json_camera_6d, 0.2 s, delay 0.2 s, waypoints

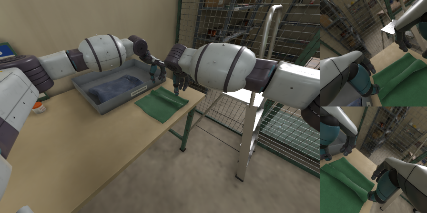R 113 -97 713, 0 75 67, 55 -56 62, 43, tips 21 27 153, 30 90 155, 6 90 155. L -17 -181 806, 0 76 65, -74 44 -51, 41, tips 21 -28 153, 30 -89 154, 6 -90 154. Base. Head 29 41. Camera 1322, 0 -75 -66
{"right": {"position": [0.113, -0.097, 0.713], "rotation": [-0.836, -0.364, 0.411, 0.549, -0.557, 0.623], "gripper": 0.043, "thumb": [0.021, 0.027, 0.153], "index": [0.030, 0.090, 0.155], "middle": [0.006, 0.090, 0.155]}, "left": {"position": [-0.017, -0.181, 0.806], "rotation": [0.676, 0.483, -0.557, -0.737, 0.441, -0.512], "gripper": 0.041, "thumb": [0.021, -0.028, 0.153], "index": [0.030, -0.089, 0.154], "middle": [0.006, -0.090, 0.154]}, "base": [0.000, 0.000, 0.000], "head": [0.498, 0.721]}

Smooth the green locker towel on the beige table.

{"right": {"position": [0.118, -0.097, 0.745], "rotation": [-0.835, -0.368, 0.408, 0.550, -0.562, 0.617], "gripper": 0.032, "thumb": [0.021, 0.033, 0.153], "index": [0.030, 0.084, 0.154], "middle": [0.006, 0.085, 0.154]}, "left": {"position": [0.000, -0.168, 0.823], "rotation": [0.676, 0.489, -0.552, -0.737, 0.454, -0.501], "gripper": 0.031, "thumb": [0.021, -0.032, 0.153], "index": [0.030, -0.086, 0.154], "middle": [0.006, -0.083, 0.155]}, "base": [0.000, 0.000, 0.000], "head": [0.497, 0.722]}
